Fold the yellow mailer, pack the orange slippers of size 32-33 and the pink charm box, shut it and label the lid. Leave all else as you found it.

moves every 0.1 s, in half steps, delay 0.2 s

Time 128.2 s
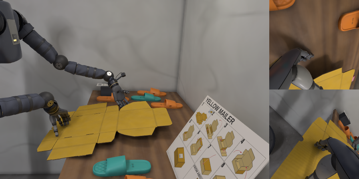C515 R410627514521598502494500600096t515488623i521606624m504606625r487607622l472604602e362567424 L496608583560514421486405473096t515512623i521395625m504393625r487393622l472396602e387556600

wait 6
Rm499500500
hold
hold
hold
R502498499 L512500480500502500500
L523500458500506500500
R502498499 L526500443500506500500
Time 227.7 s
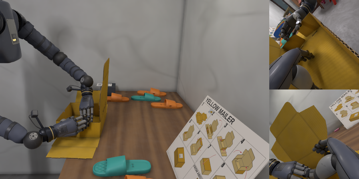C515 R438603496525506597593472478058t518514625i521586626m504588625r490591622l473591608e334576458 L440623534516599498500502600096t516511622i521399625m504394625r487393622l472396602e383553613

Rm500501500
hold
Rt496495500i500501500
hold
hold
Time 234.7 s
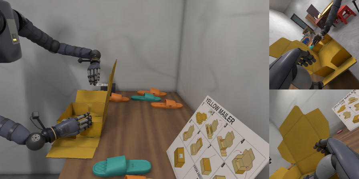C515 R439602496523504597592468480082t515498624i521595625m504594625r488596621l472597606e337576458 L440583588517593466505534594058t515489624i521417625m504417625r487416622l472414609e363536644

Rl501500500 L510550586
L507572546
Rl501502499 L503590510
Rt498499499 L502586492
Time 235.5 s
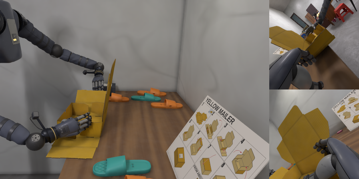C515 R439602496523504597592468480080t514499625i521595625m504594625r488595622l473595607e337576458 L443608606517592466505534594058t515490624i521417625m504417625r487416622l472414609e368543637

Rr496500499
hold
Rt498496499l500502499
R500512500501500502500r496501500 L502500487
R502510499500500500500 L502498465e496498505
Rt497496499l500502499 L502490449
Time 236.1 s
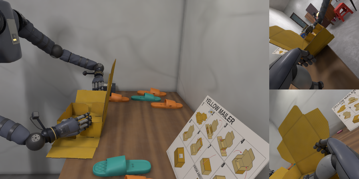C515 R439602496523504597592468480080t515500624i521595625m504594625r488595621l473596607e337576458 L443609606517593466505534594058t515490624i521417625m504417625r487416622l472414609e368544637

R502510499502500499500 L504476444
Rl500502499 L503468442
Rr496500501 L502462444
Rr496499501l500502499 L502460444
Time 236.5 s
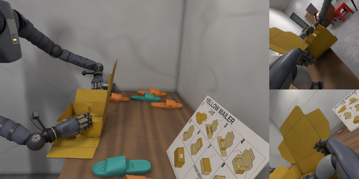C515 R440602496523504597592466480082t515498624i521595625m504594625r487596621l472596606e337576458 L443606597517593466505534594058t515490624i521417625m504417625r487416622l472414609e367543638

L503462442
Rt497497500 L503468439
Rr497498500 L502474437e509496500
L503478435e513496495
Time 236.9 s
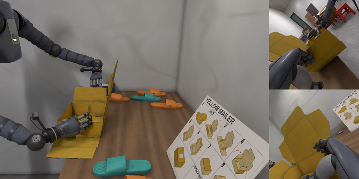C515 R440602496523504597592466480082t515498624i521595625m504594625r487597622l472597606e337576459 L443598585517593466505533594058t515490624i521417625m504417625r487416622l472414609e366542639

R502510499t497499499 L505484434m499499500e515502490
Rr497498500 L504496432e516510484
Rt497499499 L502508433e518514479
R499510498500500504500t497499499 L502522437m500499500
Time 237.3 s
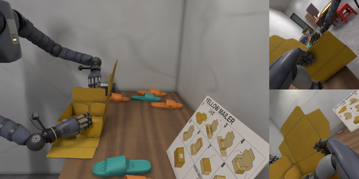C515 R440602496523504597592466480083t515497625i521595625m504594625r487596622l472597606e337576459 L443593571517593466505534594058t515490624i521417625m504418625r487416622l472414609e368542638

R497512499502500508500 L504536444
R496514497501500511500 L503550451
R495514498500500513500l500501500 L501558461i500495500
R495516498500502513500t498497500 L502560474i500494500
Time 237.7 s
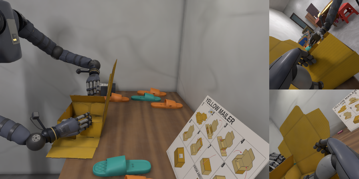C515 R439602497522504597593468480081t514499624i521595625m504594625r488596621l473597606e336576458 L443598556517593466505534594056t515490624i521421625m504417625r487416622l472414609e372547630

R497514499501502511500l499500500 L502556487
R500514500500500509500t499498500 L501546497504500500500i500505500m500505500r500505500l500505500
Rt500499500l500499501 L500538504512498501500t500499500i500506500
Rl500498501 L500528504521496500500t501491500i500503500m500501500r500504500e508488507
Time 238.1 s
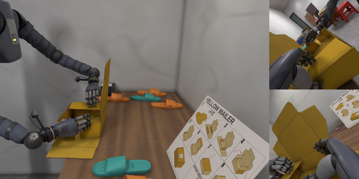C515 R438603496523506597594473480083t513497624i521595625m504594625r489595621l472598606e334575457 L443609552517593466504534594061t515492624i521415625m504416625r487416622l472415609e373552625

Rr495501500l500499501 L502518504525496500500i500502500e516478512
Rt500501499r494501500 L501512502528496501500t500491499i500503500m500501499r500503500l500503500
L500510500530494502500i500505500m500503499r500504500
Rr494502500l500499501 L499508498533494503500t500495500i500506500m500503500r500504500l500503500
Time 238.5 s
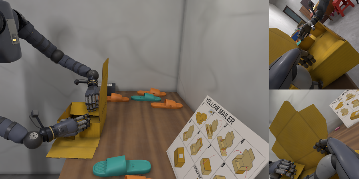C515 R438603496522507597594474480083t514497624i521595625m504594625r489594622l472597606e334575457 L443614553518596478503522598053t515487624i521418625m504419625r487421622l473419609e375550626

Rt499499500l500498501 L501506497533494503500i500506500m500503500r500503500l500503500
Rr494502500 L502506499532494501500t501496500m500503500r500503500l500503500
Rr493502500 L501506502530496500500t501495500i501504500m500503500r500503500l500503500
L502504504528496501500i501504500m500503500r500503500l500503500
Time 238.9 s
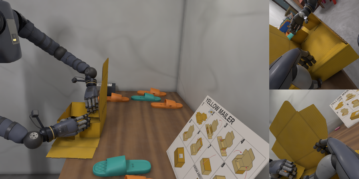C515 R438603496522507597594474480081t515498624i521595625m504594625r488595622l472596607e334575457 L443615554517598504498496600044t515481624i520423625m504423625r487426622l473424609e381544626

L503504505526494502500t500496500i500505500m500503500r500503500l500503500
Rl501499500 L502502508521496500500t500495499i500504500l500503500
Rr493502500 L501502506513498500500i500504500m500503500r500503500l500503500
L503502505507500501500t500496500i500505500m500503500
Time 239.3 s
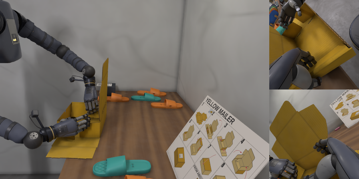C515 R438603496522507597594473480082t515498624i521595625m504594625r488595622l472596607e334575457 L442616555517596522495478597037t515477624i521426625m504426625r488429622l473427609e385542623

R502512499t500501500l500501500 Lt500498500r500502500l500502500
Rl500502499 L502502504494502501500t500497500i500505499m500503500r500502500l500502500
L502502504484502500500i500506499m500504500r500503500l500503500
Rl500502499 L502502504477504499500t500497499
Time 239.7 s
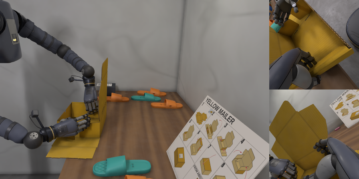C515 R438603496522507597594474480082t515498624i521595625m504594625r488595622l473595607e334575457 L442616556516594529494472596031t515473624i521427626m504428625r488431622l473430609e386542622

L504502507475504500500t500495499r500502499
L503502510473504501500t501494499i500505500m501503500r500502499l500501500
Rt499499500l500502499 L504502512473504501500t501493499i500505499m501503499
Rr493502499 L504502512474504498500t501493499i500507499m500504499l500502500
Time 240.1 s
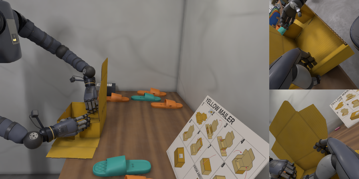C515 R438603496522507597594473480081t516499624i521595625m504594625r488596622l472596607e334575457 L442616556517597515496486599027t515472623i521430625m504430625r487434622l473433609e383543625

L504502512476504497500t501492498i500507498m500505498
L503502510477504499500t500493498i500508499m500505499r500503499l500502500
Rt498499500l500502499 L504504512477504499500t500492498i500509498m500505499
Rr493501500 L505502509481502499500t500491498m500506499l500501500
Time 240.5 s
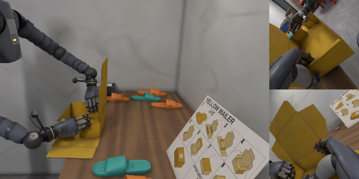C515 R438603496522507597594473480081t515499624i521595625m504594625r488596621l472596606e334575457 L442616557518598495500505600021t516468623i521432625m504432625r487434622l473434609e377546628

L503502505t501490497i499510497m500506498l500501500
L504502503498500501500t501489497i499511498m500507498r501503499l500502500
Rt499500500 Lt501488496i499511497
Rr494500500 L503502501t501486496i500512497m500507498
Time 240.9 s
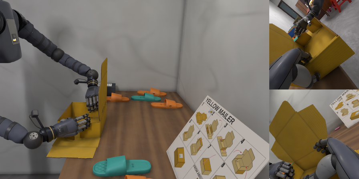C515 R438603496522507597594474480082t515498625i521595625m504594625r487597621l472597606e334575457 L443616558518597483502517599018t516466623i521433625m504433625r487434621l473436609e374549628

Lt501484495m500508497
Rl501501499 L503504501t501483494i500513496l500501500
L501506497503500501500t502482494i499514496m501509497
Rt499500500r495499500 L502508495507498501500t502481493r500503499e510490501
Rl500502499 L501506493517496502500
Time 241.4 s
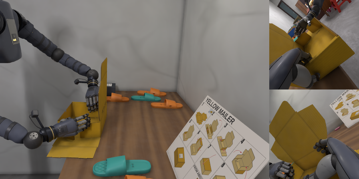C515 R438603496522507597594474480082t515498625i521595625m504594625r487596621l472597606e334575457 L443616558518597483502517599018t515466623i521434625m503434625r488435621l473437609e374549628

Rl500503498 L500506491527496504500t502478492i500514496r500502500l500502500
L501506488533494503500t502477491i500515496m500509497
L500506491533494503500t503475490
L499506494533494503500t503472488i499514495r500502500
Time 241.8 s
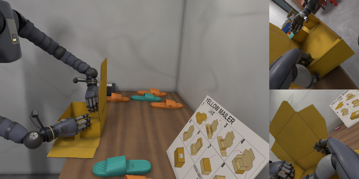C515 R438603497522507597594474480081t515498625i521595625m504594625r487596621l472597606e334575457 L443616557517598498499502600018t515468624i521435625m504435625r488436621l473439609e378545628

L501506497532494501500t503470487
Rl499504498 L501506502530494500500t503468486r500502500
Rr495500501 L501504506522496502500t504467485r500502500
L501506506504500503500t504465484i500514496
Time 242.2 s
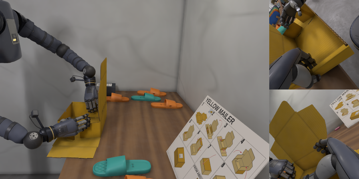C515 R438603496522507597594474480081t515498625i521595625m504594625r487596621l472597606e334575457 L443616557517596520495481598019t515470625i520437624m504436624r488438621l473440609e384541626

L503506505487502500500t504465483m501510497r500503499
Rr496499500l500501500 L502506508479504500500
Rl500499501 L502506508478504501500t504464483i500516495r500504499
Rt498499499l500498501 L502506508478504501500t504465482i500518494m501511496
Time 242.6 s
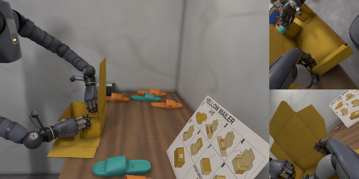C515 R438603496523507597594474480081t515499625i521595625m504594625r487596622l472598605e334575457 L442615557517597516496484599018t516469624i521436625m504435625r488438621l473440609e384541626

L502506508478504501500
L502506508478504501500t503466483i499519493r501506498
L502506508478502501500
L502508508477502499500t503469485i499520493m500512495r501508497
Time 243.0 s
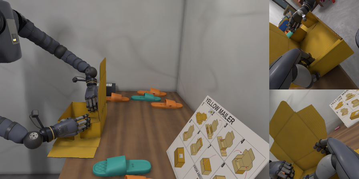C515 R438603496522507597595474480081t515499624i521595625m504594625r487595622l472597606e334575457 L443615558517598496500504600016t516465623i522435625m505435625r488437622l473439609e378544629

Rr497500499l501499501 L503506505481502499500
L504506503488502499500t503472486l500502499
hold
Rr497501500l501497501 Lt502475488i498516494l501504499
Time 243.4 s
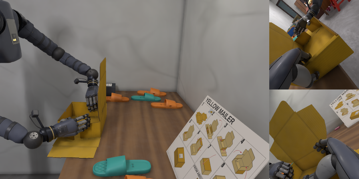C515 R438603496522507597595474480081t515499624i521595625m504594625r487595621l472597606e334575457 L443616559518597484502516599009t516462621i522438625m504437625r488438621l473438610e375547629

hold
Rl501496502
Rt498498500
L502502495t503475488i500514494m500508497r500506498l501504499
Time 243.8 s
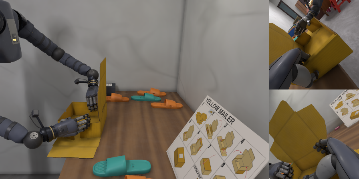C515 R438603497522507597595474480081t515499624i521595625m504594625r487595621l473596606e334575457 L443616560518597483502517599004t516459621i520441624m504441623r488440621l473439609e374547629

Rt497498500r496502500l500499500
Lt503477490i500513496m500507498l502504499
Rl499500500 L500506496498500488500t502484494i499509498m500505499r500505498
Rt498500499 L497512495497500474500t501488496i499506498m500503499e468510513
Rt498501499r496502500l499501500 L495516496495498466500t500491497i500504498m500502499r501504499l501503499e457516514
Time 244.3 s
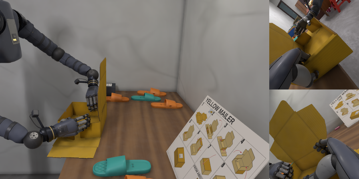C515 R438603497522507597595474480083t515497624i521595625m504594625r487595621l473595607e334575457 L443616560518597483502517599004t516460621i521441624m504441624r488441621l473439609e374547629

L494520497494500464500t500493498i500503499l501502499
Rl499501500 L494520497497500465500t500494499i500501500m500501500
Rr497501500 L494522497499500469500t501495499
Rt497498500 L496524497500500479500i501500500m500499500r500503499l501501500
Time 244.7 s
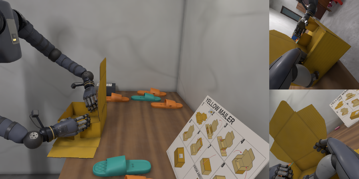C515 R438603496522507597595474480080t515499624i521595625m504594625r487596622l472596607e334575457 L443617559539590481507518598005t515461622i521442624m504441624r488441621l473439609e367550632

L498526496t503493499i500501500m500501500
L501528497
L499536498t502495499m500502500r500502499
L499538498t501498499i501500500m500500499r500501500l500501500
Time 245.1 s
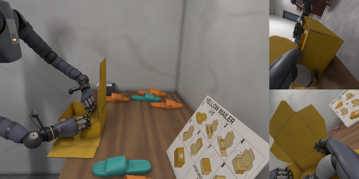C515 R438603496522507597595474480081t515499624i521595625m504594625r487596622l472596606e334575457 L443620559552583480509518598007t514463623i521441625m504441624r488441621l473439609e361554631

Rl501500500 L499542498t500500499i501499500m500498500r500499500l500499500
L500546500i500498500
Rr497499500 L500546500i500499500r500499500
Rt498498499r498499500l500499500
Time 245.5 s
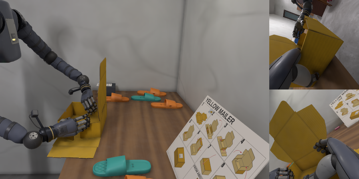C515 R437603496522507597595474480081t515499625i521595625m504594625r487597622l472597606e334575457 L442620559551584480508518598009t513465623i522442625m504441624r488441621l473439609e362554630

Lt501501500i500497500m500497500r500496500l500496500
L501538502t502508500i500492500m500492500r500491501l500491500
Rr498499500 L501528502t502511501i500492501r500491501l499491500
Rt498497500 L501512502504500491500i500494501m500495501
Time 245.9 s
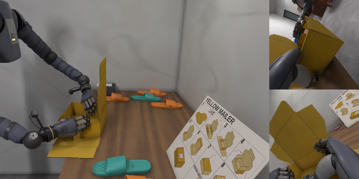C515 R437603496522507597595475480081t515499624i521595625m504594625r487596622l473595607e335575456 L442621559549585479508519598014t513467623i521439625m504438624r488438621l473436609e362554630

Rl499502499 L500492500505498493500t500504501
L498470496512496501500m500499501r500499500e517464527
L495450491517492511500t500499500m500499500e536442533
Rt498500499l498503499 L493440492521488518500
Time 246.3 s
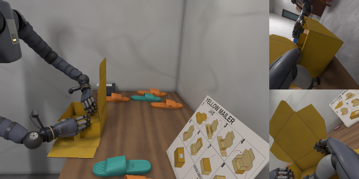C515 R438603496522507597595475480083t515497624i521595625m504594625r488595622l473595607e334575456 L442620559549585482508517598030t515476624i521431626m504431625r488431622l472429609e362553632

Rr496501500 L492440493521488523500
Rt499500499l498503499 L494438497514492526500
Rt499499500 L497436499505496531500
L497442499500500530500
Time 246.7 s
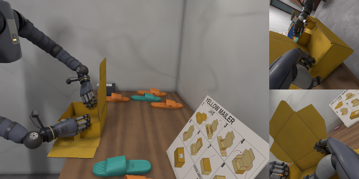C515 R438603496522507597595475480082t515498624i521595625m504594625r488595622l472597606e334575457 L440608558540592498500502600030t515476624i521431626m504431625r488430622l472428609e370542637

L499450498498500526500
Rr496500500l501499500 L501470497500500516500
Rl501498501 L502490499
Rt498500500
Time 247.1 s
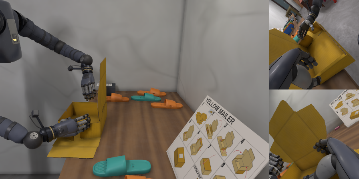C515 R438603496522507597595475480082t515498624i521595625m504594625r488596621l471598606e334575457 L438596558520598501498500600030t515476624i521431626m504431625r488430622l472428609e376536637

hold
hold
hold
Rr495500501
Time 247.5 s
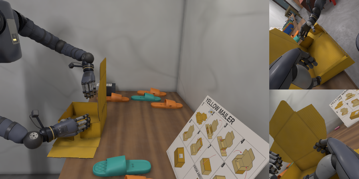C515 R438603496522507597595474480082t515498625i521595625m504594625r488596621l472597606e334575457 L438594558517598501498499600030t515476624i521431626m504431625r488430622l472428609e377535637

Rl501498501 L503504501
hold
L502502499498500501500
Rr496500500
Rr496500499
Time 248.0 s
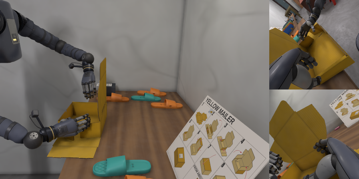C515 R438603496522507597595474480081t515498625i521595625m504594625r488596622l472596607e334575457 L438595559518598501498500600030t515476624i521431626m504431625r488430622l472428609e377536637

R502500492t499492499i500507500m500508500r495508499l500505497 L502500487501500502500t500508500i500492500m500493500r500492500l500492500
R501480481t499487497i500508500m500512500r495513499l501506497 L502498462501500506500t500516500i500484500m500484500r500487500l500484500
R499468464501500511500t500490498r495514499l501507496e481484449 L502494433499500512500t500523500i500477500m500478500r500479500l500479498
R493468449499500523500t501496499i500504499r499506499l499507496e474470414 L499490410500500516500t500525500i500475500m500475500r500478501l500479495
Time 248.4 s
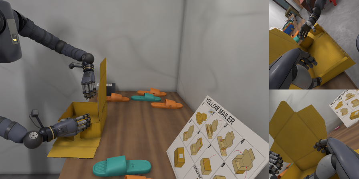C515 R438602496522507597595475480091t514493624i521600625m504599625r485600622l473598606e334575456 L438595557516599500498500600039t515480624i521426626m504426625r488426622l472423609e377536636

R484478441497500533500t501501500r502499500l499503498e473458399 L497488394501500518500t501521498i500479498m500479499r500478500l500484493
R480484438498500538500r503497501 L497490393500500516500m500487500r500486499e560504426
R480488438496500539500r504498501l499503498 L497498394499500512500r500492499e552504424
R478490442496498539500 L498502396499500507500l500500501e542510423
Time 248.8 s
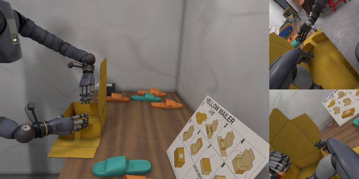C515 R435597485521512597598493480096t515488623i521606624m504606625r484608621l473601604e328569441 L437593537504600500498500600096t515509624i521396625m504397625r488398623l472398603e388538625

R476494443496498539500 L497508394e535512422
R472498445498500538500 L495510394
R470502444497500536500 L497510393l500499499
R466506446495500537500 L496512395l500498499
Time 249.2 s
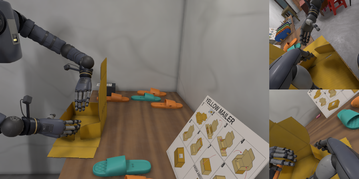C515 R430595472515520597596521480096t515488623i521606624m504606625r488607622l472601604e327554417 L436594514499600500498500600096t516512623i521396625m504394626r488393622l472397603e398539607

R466508446496500539500 L498528412
R467508447496500539500 L499562444
R468508449495498537500 L498588476
R466506450495498537500e520434466 L500598500
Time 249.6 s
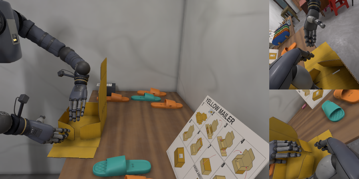C515 R422597460509526596586546479096t515488622i521606624m504606625r488607622l472601604e330536401 L436599493499600501498499600096t516512623i521396625m504394626r488393622l472395602e402542589

R467512452496498534500e508458482 L503582523
R471526459497500529500e505484493 L505552547499500498500
R478550471498500522500e505516504 L508526566
R485578485e505552518 L507514571
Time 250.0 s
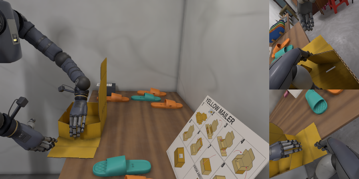C515 R415599449501530595571567478096t515488622i521606624m504606625r488607622l472601604e334522393 L436617495499600500499500600096t516512623i521396625m504394626r488393622l472395602e397549582

R491592500 L505514568
R491590514 L501516556
R493566529 L499520539
R494530544 L498526522
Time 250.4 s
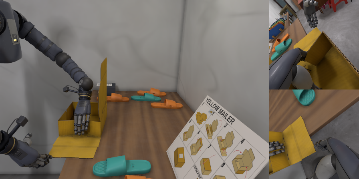C515 R411618448499530595567571478096t515488622i521606624m504606625r488607622l472602604e335535398 L437621510500600500499500600096t516512623i521396625m504394626r488393622l472395602e393551594

R498506542 L500522509i499497499e498502496
R499500523 L498518505
L500516504
hold
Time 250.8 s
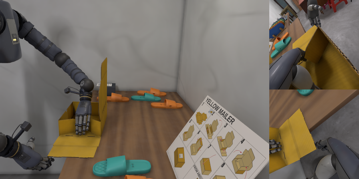C515 R411622455499531595567571478096t515488622i521606624m504606625r488607622l472602604e336538400 L437623513501600498499502600096t516512623i521394624m504392625r488393622l472395602e392552595

Lt499501500m500502501
Li501501500
hold
Lm499502501
